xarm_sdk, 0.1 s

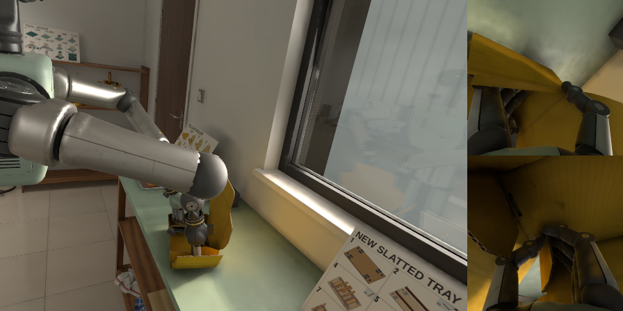R 544 -99 18, 22 -3 -97, 45 89 7, 2, tips 0 -9 141, 23 5 140, 0 11 145, -23 13 146. L 592 88 59, 55 -12 -82, 80 35 49, 57, tips 0 37 144, 23 -40 146, 0 -38 146, -23 -38 146. Base. Camera 145 -817 669, 52 80 -31, 85 -50 15
right.set_servo_cartesian([543.6, -98.9, 18.3, 175.7, 12.4, 152.5])
right.set_gripper_position(11)
right.move_thumb(0.0, -8.7, 140.8)
right.move_index(23.0, 4.8, 139.6)
right.move_middle(0.0, 10.5, 144.6)
right.move_ring(-23.0, 13.0, 146.2)
left.set_servo_cartesian([592.1, 88.2, 59.4, 149.4, 16.9, 103.6])
left.set_gripper_position(384)
left.move_thumb(0.0, 36.7, 144.4)
left.move_index(23.0, -40.0, 146.0)
left.move_middle(0.0, -38.0, 146.1)
left.move_ring(-23.0, -37.6, 146.1)
base.move(0.0, 0.0, 0.0)

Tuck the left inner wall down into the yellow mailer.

right.set_servo_cartesian([540.5, -101.7, -4.4, 176.4, 12.6, 152.9])
right.set_gripper_position(80)
right.move_thumb(0.0, -15.3, 144.2)
right.move_index(23.0, 15.4, 146.7)
right.move_middle(0.0, 14.2, 146.0)
right.move_ring(-23.0, 12.3, 146.1)
left.set_servo_cartesian([596.0, 86.6, 67.0, 140.2, 18.1, 97.1])
left.set_gripper_position(365)
left.move_thumb(0.0, 32.9, 143.8)
left.move_index(23.0, -33.5, 145.0)
left.move_middle(0.0, -38.3, 146.1)
left.move_ring(-23.0, -37.8, 146.1)
base.move(0.1, -0.1, 0.0)
